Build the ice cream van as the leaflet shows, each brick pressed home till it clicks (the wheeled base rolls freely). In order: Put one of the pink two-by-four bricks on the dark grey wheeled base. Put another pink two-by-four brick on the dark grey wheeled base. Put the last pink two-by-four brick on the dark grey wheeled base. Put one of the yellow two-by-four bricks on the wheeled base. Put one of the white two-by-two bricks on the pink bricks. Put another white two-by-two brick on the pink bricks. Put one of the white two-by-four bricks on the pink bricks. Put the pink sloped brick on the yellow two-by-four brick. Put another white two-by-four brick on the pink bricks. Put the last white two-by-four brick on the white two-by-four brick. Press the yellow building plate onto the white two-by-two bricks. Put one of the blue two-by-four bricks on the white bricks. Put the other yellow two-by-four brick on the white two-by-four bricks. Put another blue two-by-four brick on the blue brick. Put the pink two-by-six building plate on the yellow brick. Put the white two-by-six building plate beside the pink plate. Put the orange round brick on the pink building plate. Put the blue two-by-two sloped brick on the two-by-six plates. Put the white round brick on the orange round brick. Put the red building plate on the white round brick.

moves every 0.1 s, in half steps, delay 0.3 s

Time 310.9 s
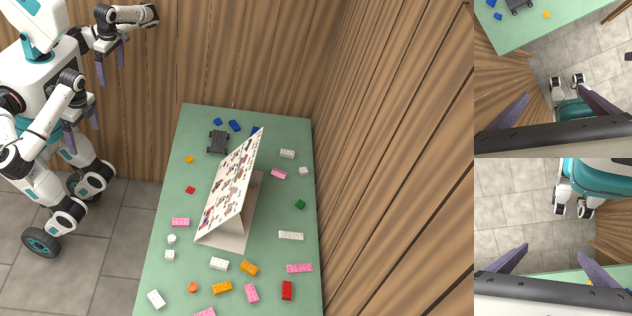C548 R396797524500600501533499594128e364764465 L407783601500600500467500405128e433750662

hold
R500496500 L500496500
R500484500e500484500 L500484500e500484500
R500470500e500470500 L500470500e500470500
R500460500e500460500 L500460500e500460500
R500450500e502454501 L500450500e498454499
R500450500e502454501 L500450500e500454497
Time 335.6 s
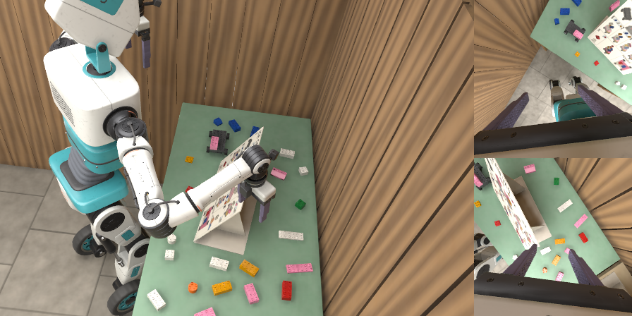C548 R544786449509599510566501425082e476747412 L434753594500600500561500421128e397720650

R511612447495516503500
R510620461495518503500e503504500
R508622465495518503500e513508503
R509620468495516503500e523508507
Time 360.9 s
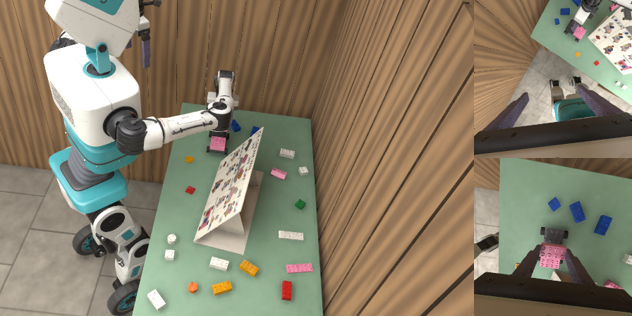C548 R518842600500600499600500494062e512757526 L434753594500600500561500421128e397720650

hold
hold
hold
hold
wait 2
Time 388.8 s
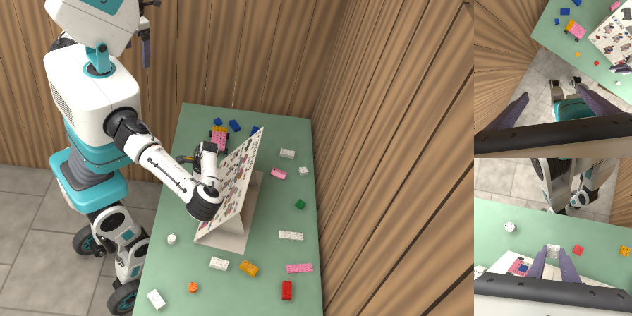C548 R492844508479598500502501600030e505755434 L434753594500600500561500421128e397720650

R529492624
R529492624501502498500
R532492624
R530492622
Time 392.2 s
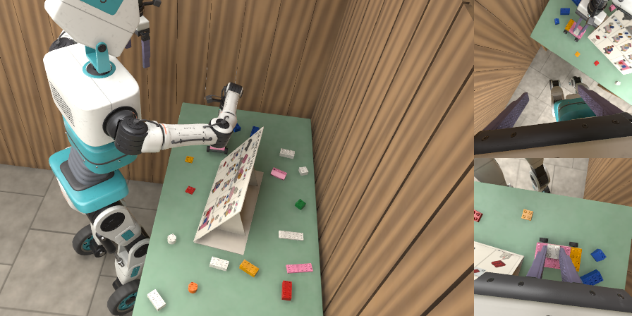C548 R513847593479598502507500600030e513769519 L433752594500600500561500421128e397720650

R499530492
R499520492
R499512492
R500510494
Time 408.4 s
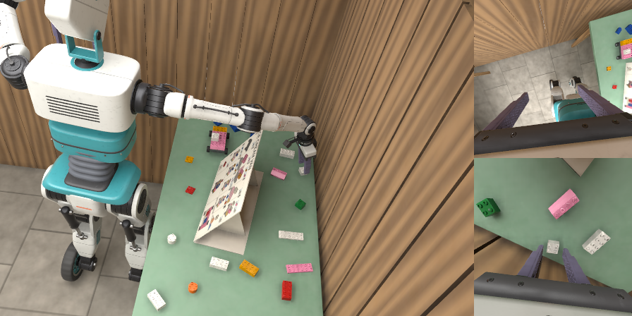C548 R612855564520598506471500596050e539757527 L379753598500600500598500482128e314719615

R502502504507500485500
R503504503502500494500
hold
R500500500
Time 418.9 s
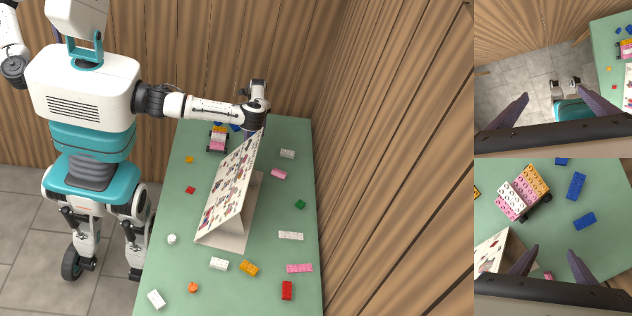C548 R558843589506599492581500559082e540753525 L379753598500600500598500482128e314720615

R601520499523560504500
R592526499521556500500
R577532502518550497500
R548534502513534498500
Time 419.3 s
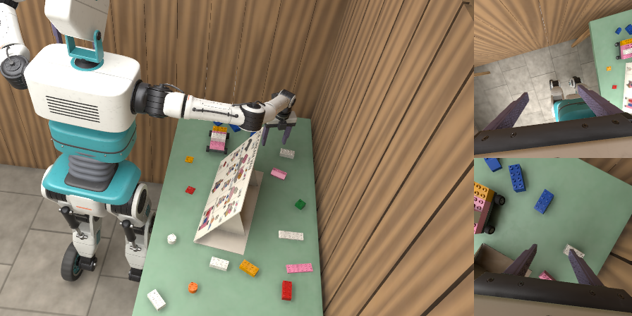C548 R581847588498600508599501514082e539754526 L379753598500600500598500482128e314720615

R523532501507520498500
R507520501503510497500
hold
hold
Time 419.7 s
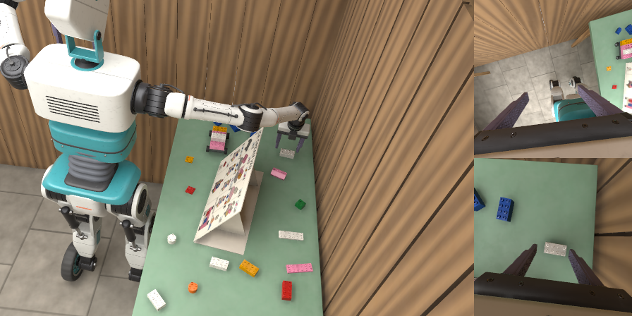C548 R595854588502598520598501482082e538760531 L379753598500600500598500482128e314720615

hold
hold
R503504503500498500500
R506510502
R503518503
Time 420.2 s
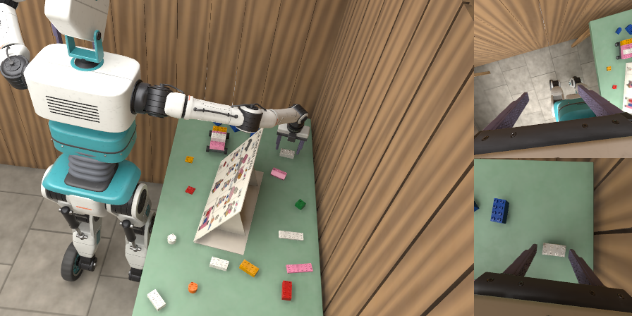C548 R595855588504598520598500479082e538761531 L379753598500600500598500482128e314720615

R503524500
R500524500
R500520500
R500514500
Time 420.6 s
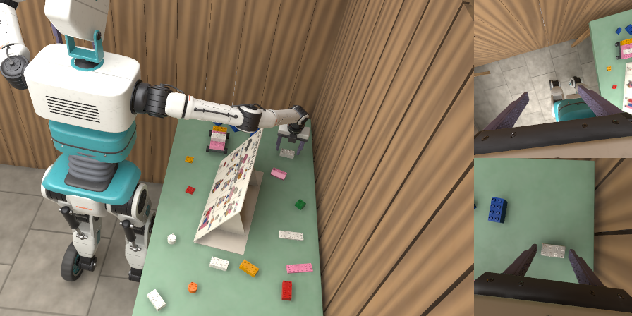C548 R596857589504598520598500480082e538763533 L379753598500600500598500482128e314720615

R500508500
hold
hold
R500500500500500500460
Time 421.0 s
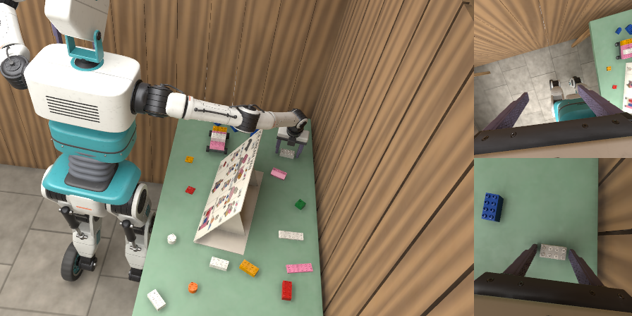C548 R596862589504598520598500480082e537766536 L379753598500600500598500482128e314720615

R500500500500500500460
R500500500500500500460
hold
R500500500500500500460
R500500500500500500460
R500500500500500500490
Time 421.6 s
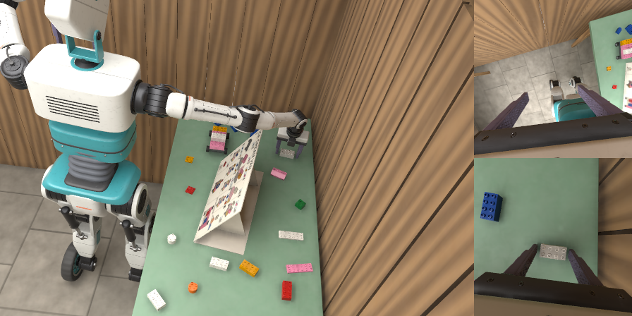C548 R596862589504598520598500480070e537766536 L379753598500600500598500482128e314720615

R500500500500500500490
R500500500500500500490
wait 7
R500480500e506480492
R496458502
R476442503500498500500
R449438507
R420448511500496500500
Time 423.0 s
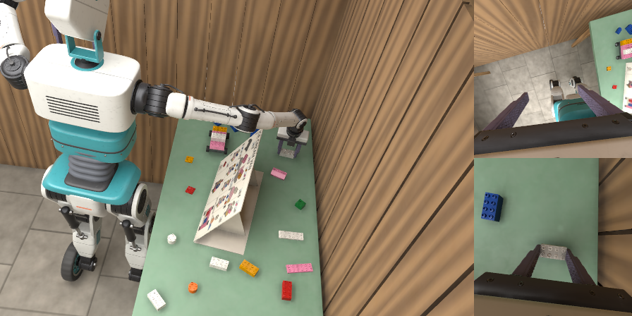C548 R596861589504598520598500480063e537764535 L379753598500600500598500482128e314720615

R395464516500494503500
R384476517500494503500
R384478517
R384480517499496502500
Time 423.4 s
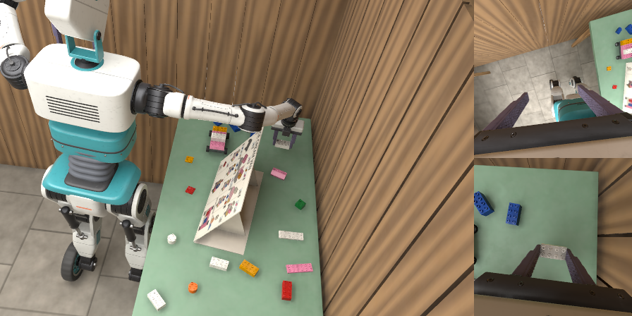C548 R586848590505598521598499482063e539752523 L379753598500600500598500482128e314720615

R382480518499494502500
R382480518500494503500
R385480518500496503500
R387482519499496502500
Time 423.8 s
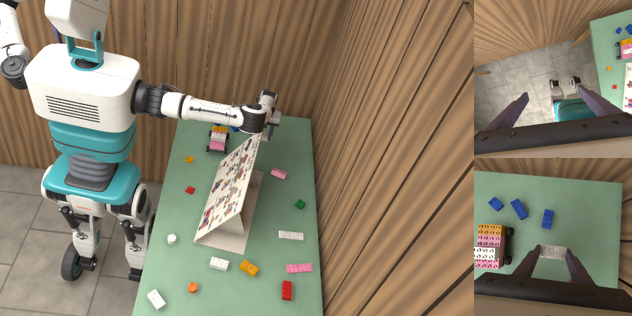C548 R560843594504598521599499485063e539746514 L379753598500600500598500482128e314720615

R391486518499494502500
R408498516
R427512512500498503500
R458524506
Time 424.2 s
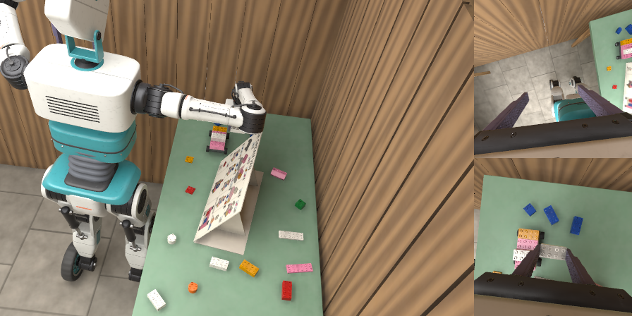C548 R534838598503598521599499489063e539746515 L379753598500600500598500482128e314720615

R485528503500498500500
R497518500
hold
hold
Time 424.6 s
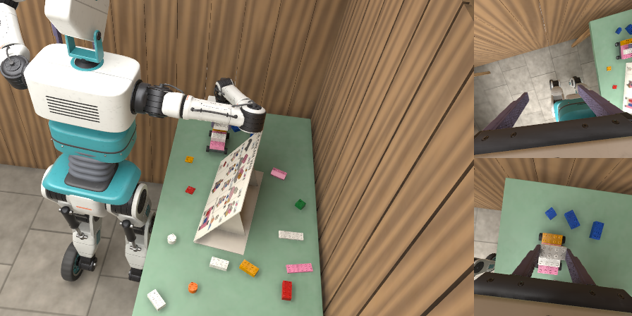C548 R519840601502598521600500491063e539750520 L379753598500600500598500482128e314720615

hold
R500500500
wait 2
R497504500
R497508500
R499516502
R500522500
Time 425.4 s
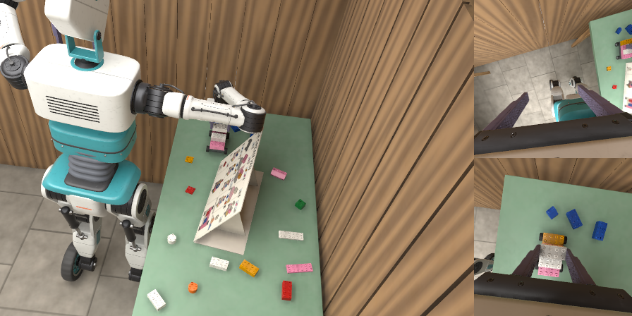C548 R518842601502598521600500492063e539751520 L379753598500600500598500482128e314720615

R498520499
R500516497
R500512497
R500510500
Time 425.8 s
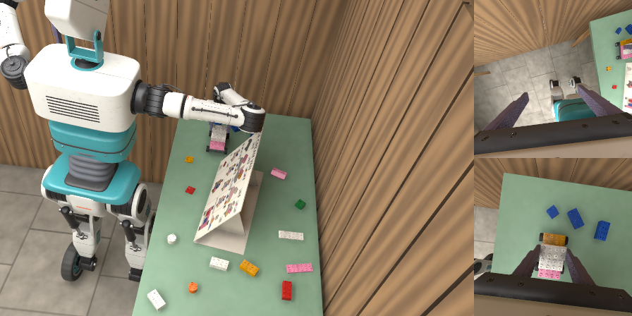C548 R518846601502598520600500492063e539752522 L379753598500600500598500482128e314720615

hold
hold
hold
hold
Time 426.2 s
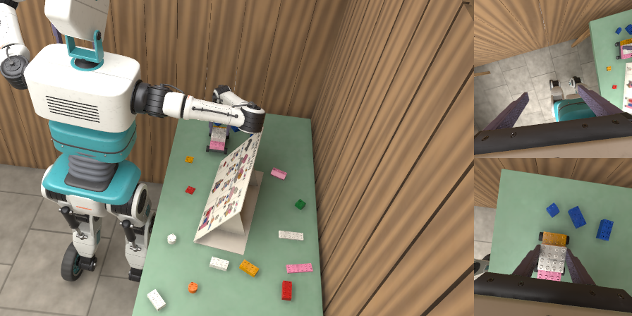C548 R518849601502598521600500492063e539753522 L379753598500600500598500482128e314720615

hold
R500512497
R500520497
R500528494
R500534494
hold
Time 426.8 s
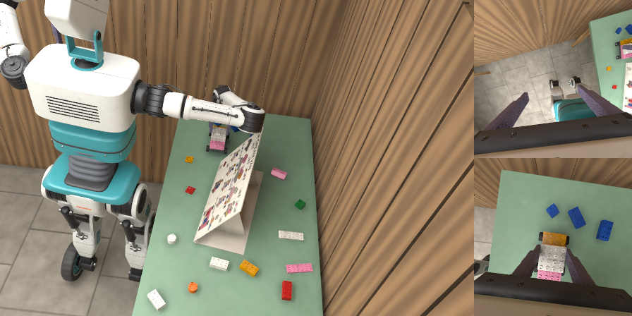C548 R518849602502598522600500492063e539753522 L379753598500600500598500482128e314720615

hold
R499518489
R501506490
R500504494
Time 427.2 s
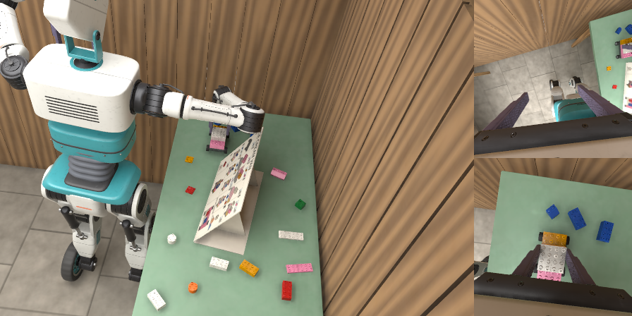C548 R518849602502597522600500492063e539754522 L379753598501600500598499482128e314720615

hold
hold
hold
R500504497499500502514
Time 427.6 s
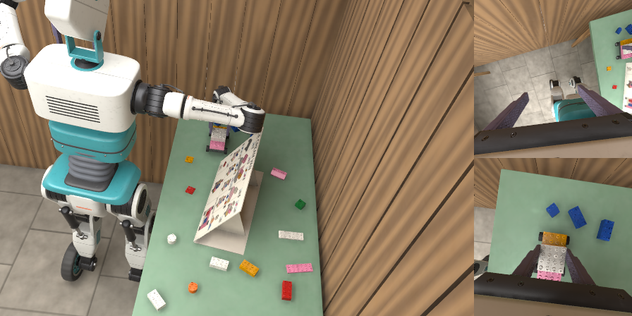C548 R518849601502598521600500492063e539753522 L379753598500600500598500482128e314720615

hold
hold
hold
hold
hold
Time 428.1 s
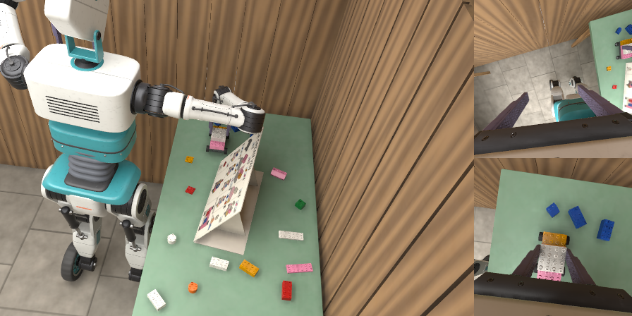C548 R518849601502598521600500492063e539753522 L379752598500600500598500482128e314719615

hold
hold
R500480500
R506458500498500499500
R529448490494504500500
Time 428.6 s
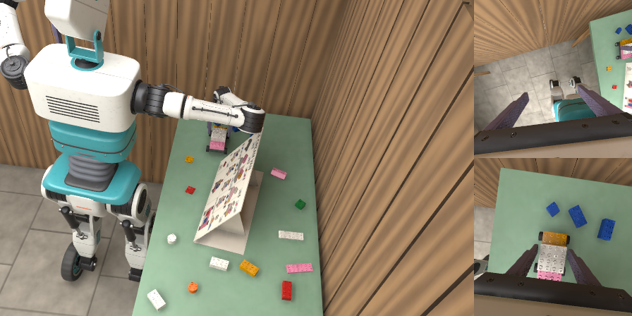C548 R518850601501598521600500492077e539753522 L379753598500600500598500482128e314720615

R558450481490508502500
R589468473486512501500
R607488467483514501505
R613498462485514503500
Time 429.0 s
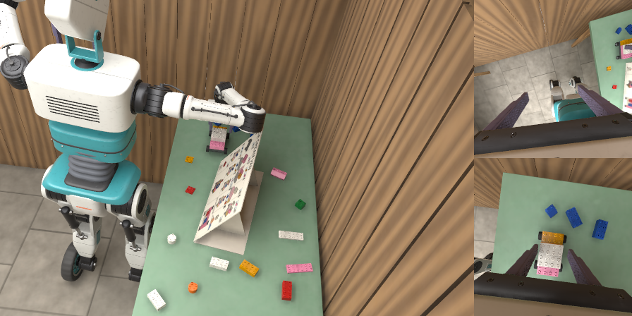C548 R520842600502598519600500490077e539750520 L379753598500600500598500482128e314720615

R614502458485514503500
R611508452482514503500
R605514444482514503500
R595520431485514503500
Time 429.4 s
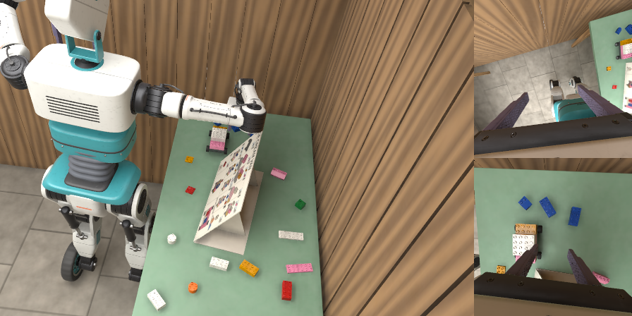C548 R542838593501600508598500481077e539747516 L379753598500600500598500482128e314720615

R587526419485514503500
R578530411485514503500
R566536412485514503500
R551540425486512504500
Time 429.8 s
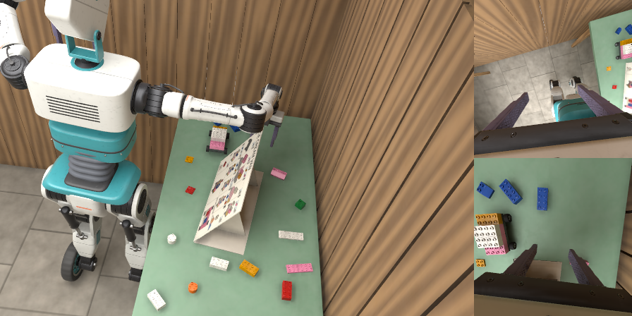C548 R566841580497600495595501470082e539749518 L379753598500600500598500482128e314720615

R538542443489508504500
R523538467492506501500e499518523
R510532485
R503516497
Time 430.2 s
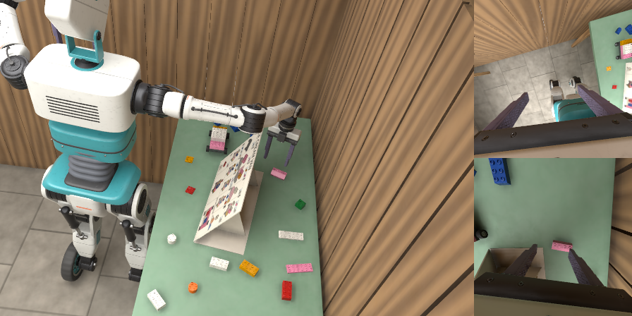C548 R580848561492599485592501460082e539752520 L379753598500600500598500482128e314720615

hold
hold
hold
hold
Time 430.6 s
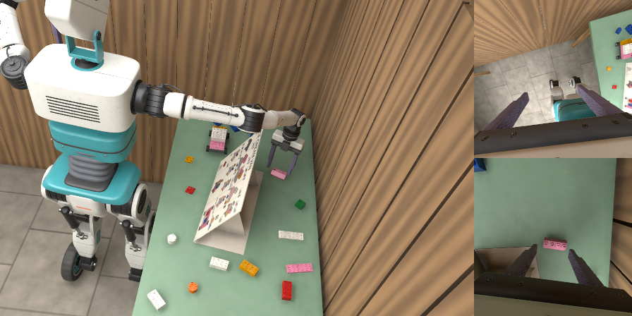C548 R583855557491598481591500458082e539755524 L379753598500600500598500482128e314720615

R506504500
R508508499
R506518500
R501524498
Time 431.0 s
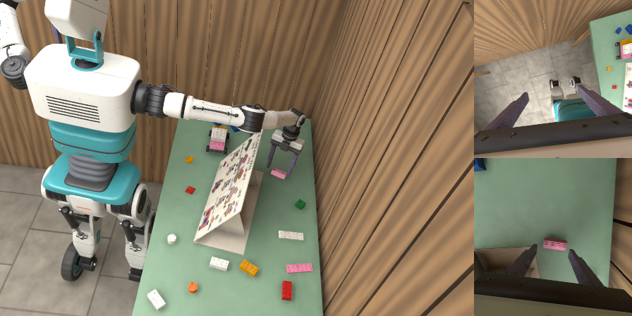C548 R583855556492598481591500458082e539755524 L379753598500600500598500482128e314720615

R500524500
R502520501500500500500
R500514500
R500508500
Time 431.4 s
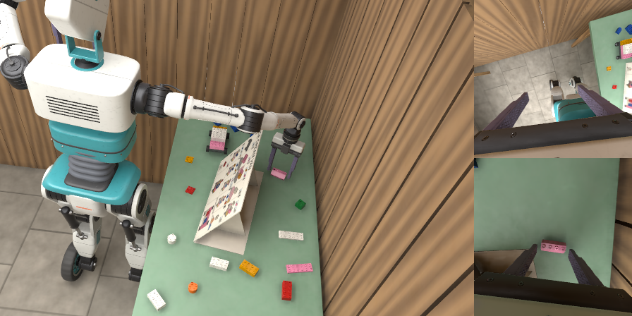C548 R584859556491598481591500458082e539758526 L379753598500600500598500482128e314720615

hold
R500502500
R500500500500500500460
R500500500500500500460
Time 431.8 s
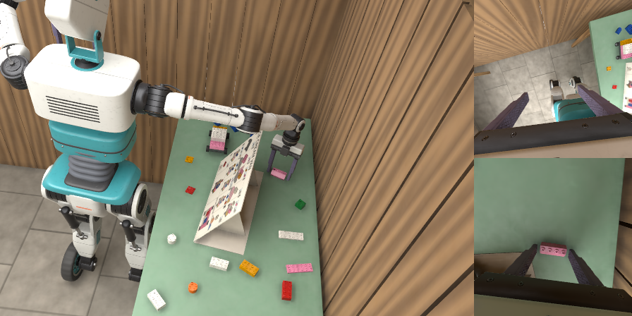C548 R584862556491598481591500458082e539760528 L379753598500600500598500482128e314720615

R500500500500500500460
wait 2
R500500500500500500460
R500500500500500500490
R500500500500500500490
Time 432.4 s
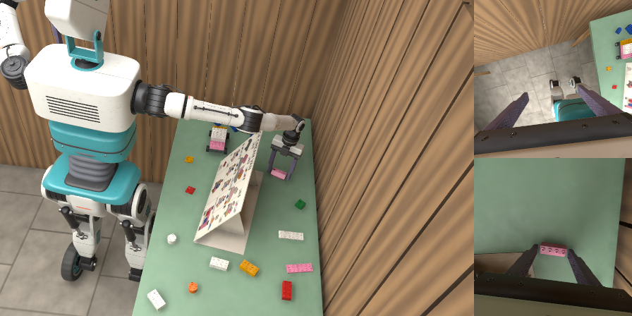C548 R584862556491598481591500458067e539760528 L379753598500600500598500482128e314720615

R500500500500500500490
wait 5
R500480500
R500458503500496500500
R499448510500478500500
R496450523500458500500
R493464539499446502500
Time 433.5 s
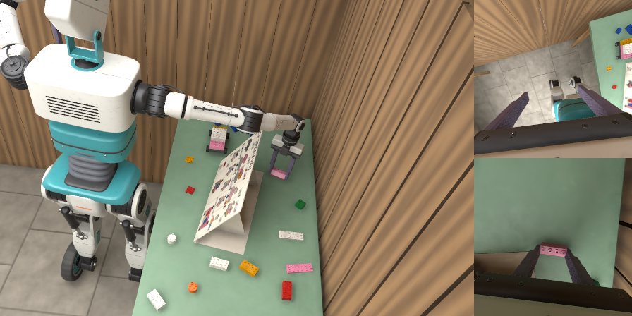C548 R584861556491598481591500458063e539759527 L379753598500600500598500482128e314720615

R491478550499438502500
R488488558500436500500
R488494558500436500500
R483494557500436500500
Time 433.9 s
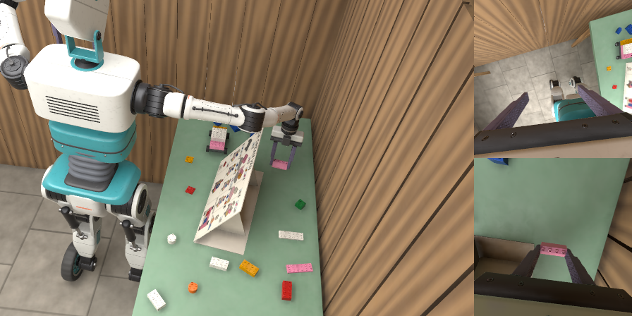C548 R584850561497598479599500485063e539754524 L379753598500600500598500482128e314720615

R478494554500438500500
R470492551502438501500
R463492547502436501500
R458490540500436500500
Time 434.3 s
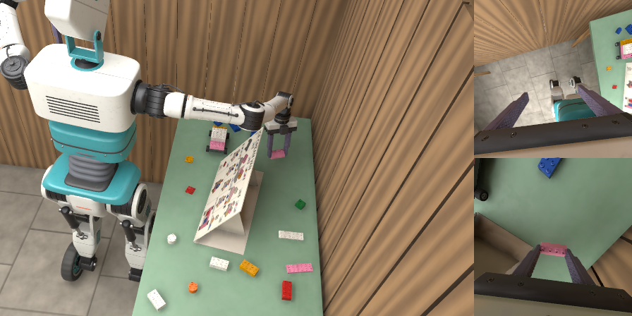C548 R581848574507598480594500534063e539755528 L379753598500600500598500482128e314720615

R455490538500438500500
R452490532500438500500
R450490528499438502500
R447488526500438503500
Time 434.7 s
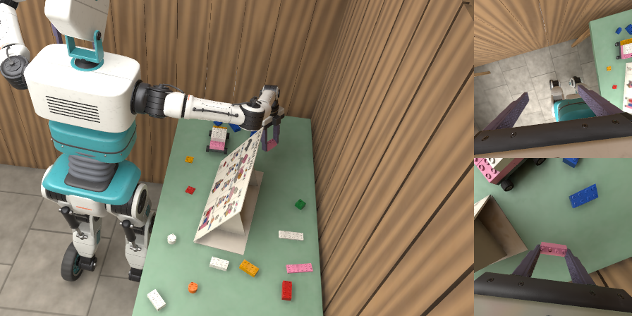C548 R573846585516598486566500575063e539755527 L379753598500600500598500482128e314720615

R444488526500436503500
R445488524500436500500
R445488524500438500500
R442490525499438502500
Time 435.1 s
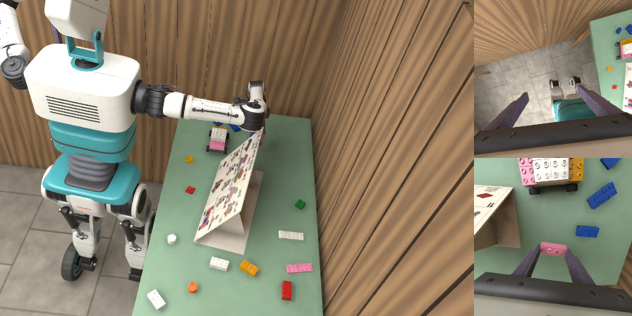C548 R562844592520598495523500597063e539753524 L379753598500600500598500482128e314720615

R444490523499436502500
R444488523502436501500
R444488523502436501500
R441488523499436502500
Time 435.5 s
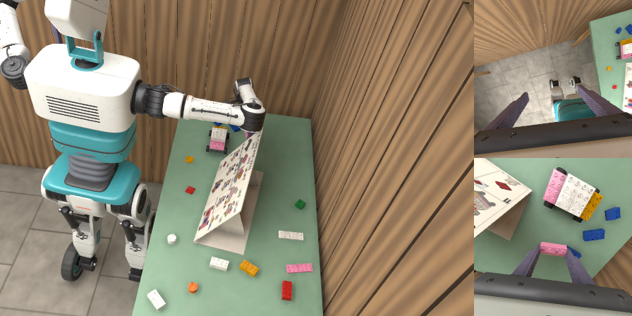C548 R549841597520598505474500597063e540752523 L379753598500600500598500482128e314720615

R440490525499436502500
R441492523500438500500
R441496523500438500500
R442504522500436500500e502502520
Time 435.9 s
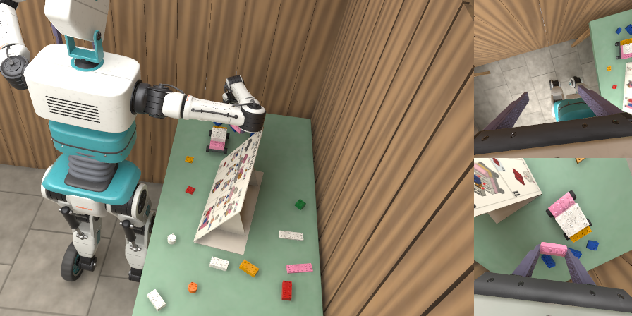C548 R536838602515598514431500572063e540751522 L379753598500600500598500482128e314720615

R448514519502440501500
R466522513502458501500
R485528503499476502500
R497518500
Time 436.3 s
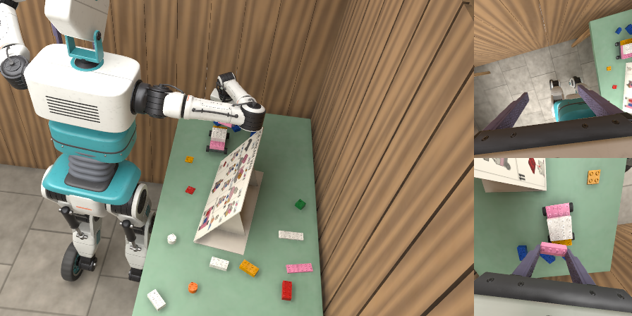C548 R523838607507598519405501531063e540752525 L379753598500600500598500482128e314720615

R500506500500498500500
hold
hold
hold
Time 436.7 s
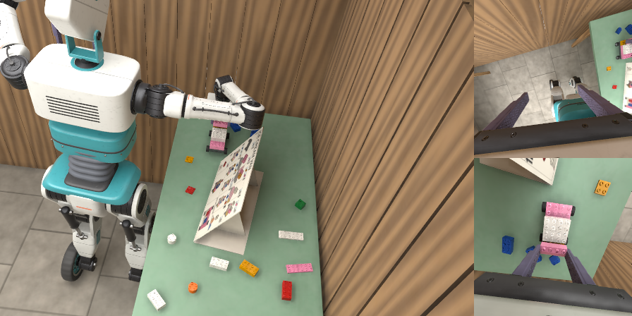C548 R518842609502598520400500509063e539754527 L379753598500600500598500482128e314720615

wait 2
R500504503
R500508506
R500516503
R500520500
R501520498
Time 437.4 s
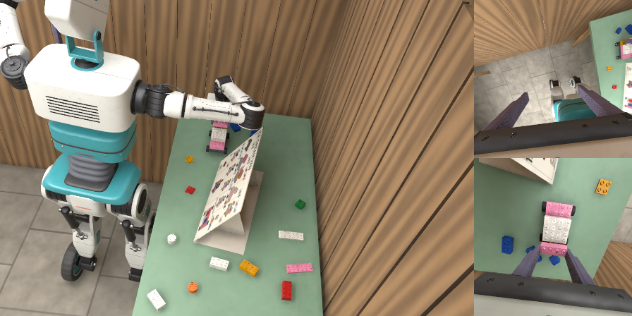C548 R518843610502598520400500509063e539754528 L379753598500600500598500482128e314720615

R501516498
R498512499
R500508500
R500504500
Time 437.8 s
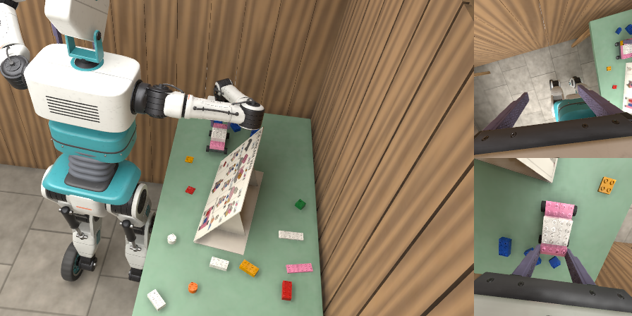C548 R519847610502598520400500509063e539755529 L379753598500600500598500482128e314720615

hold
hold
R500502500
hold
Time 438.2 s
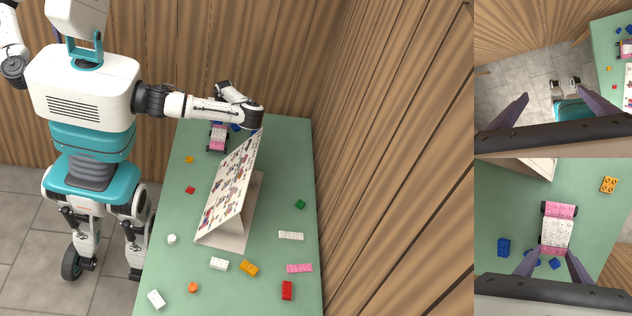C548 R519848610502598520400500509063e539756529 L379753598500600500598500482128e314720615

hold
R500512500
R500522500
R501530496
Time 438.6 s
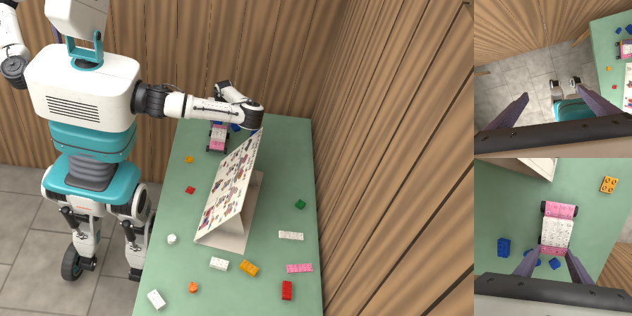C548 R519848610502598520400500509063e539756529 L379753598500600500598500482128e314720615

R501538493
R500534494
R499532492
R501520490
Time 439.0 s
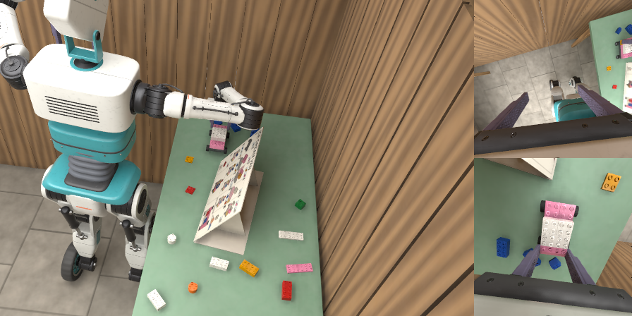C548 R519849611502598522400500509063e539756530 L379753598501600500598500482128e314720615

R501506490
R500504494
hold
hold
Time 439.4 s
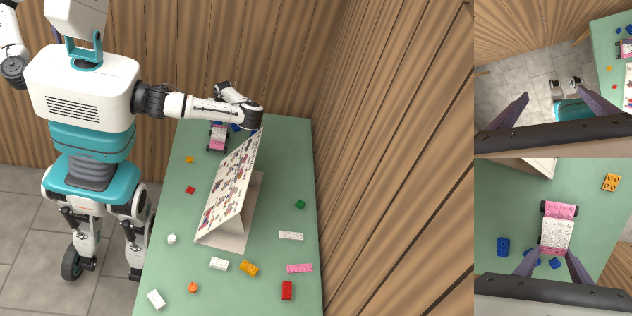C548 R519849610502598522400500509063e539756530 L379753598500600500598500482128e314720615

R500502497
hold
R500502500
hold
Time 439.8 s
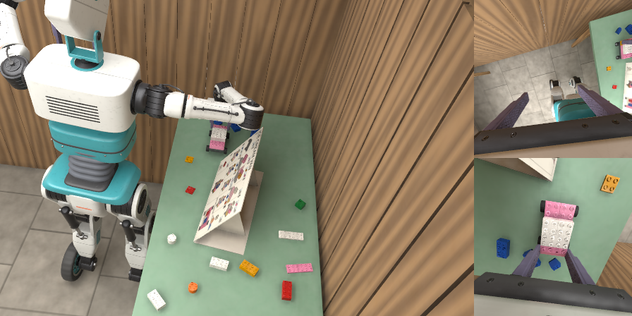C548 R519849610502598521400500509063e539756529 L379753598500600500598500482128e314720615

R500502500500500500514
hold
hold
hold
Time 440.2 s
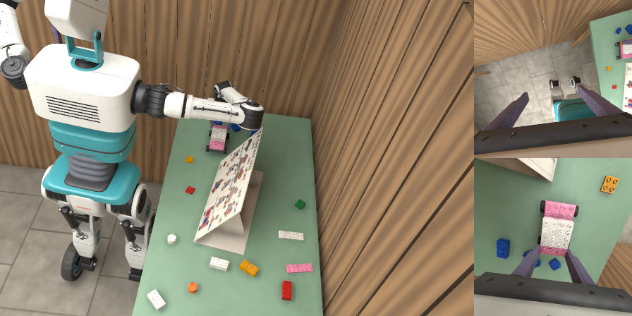C548 R519849610502598521400500509063e539756529 L379753598500600500598500482128e314720615

hold
hold
hold
hold
R500482500
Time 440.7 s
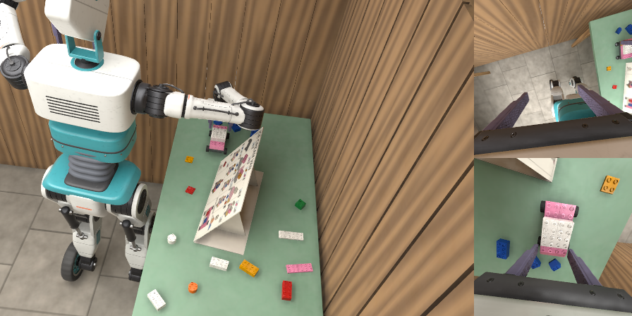C548 R518850609502598521400500509077e539756529 L379753598500600500598500482128e314720615

R500460500
R502436501
R500418500
R500402500
R500392500
